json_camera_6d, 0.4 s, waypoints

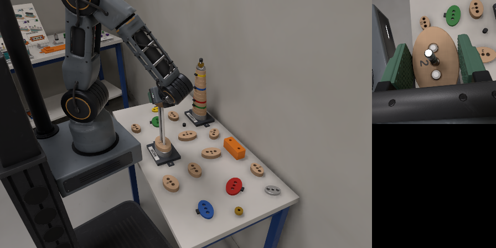R -94 -103 966, -36 0 93, 90 -26 35, 57. Base. Camera 723, 0 -83 -56
{"arm": {"position": [-0.094, -0.103, 0.966], "rotation": [-0.237, -0.967, -0.094, 0.901, -0.255, 0.351], "gripper": 0.057}, "base": [0.000, 0.000, 0.000]}

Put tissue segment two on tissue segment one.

{"arm": {"position": [-0.091, 0.008, 1.038], "rotation": [-0.198, -0.961, -0.191, 0.898, -0.256, 0.357], "gripper": 0.055}, "base": [0.000, 0.000, 0.000]}
